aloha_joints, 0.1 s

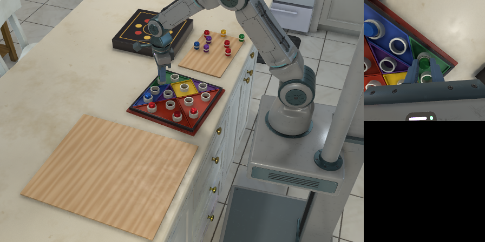R joints -1 31 -16 104 12 46 -51, 552 -103 43, 1 0 -100, 49 -87 0, 23. Torso joints 536. Base. Camera 142 1175 1096, 18 -70 -69, -97 -25 0
[-0.011, 0.546, -0.286, 1.819, 0.213, 0.796, -0.898, 0.21, 0.536, 0.000, 0.000, 0.000]

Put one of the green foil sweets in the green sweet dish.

[-0.009, 0.549, -0.284, 1.822, 0.214, 0.790, -0.900, 0.18, 0.536, 0.000, 0.000, 0.000]
